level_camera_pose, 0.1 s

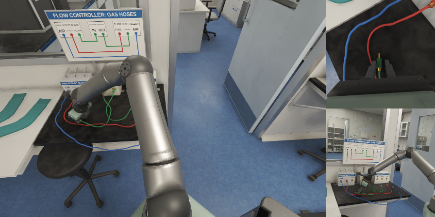R -458 656 563, -42 89 17, 38 1 93, 25. Base. Camera 675, 0 71 70, 100 0 0
R385664391458589517538501593025 B500500500

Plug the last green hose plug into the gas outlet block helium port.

R386664391458589517538501593024
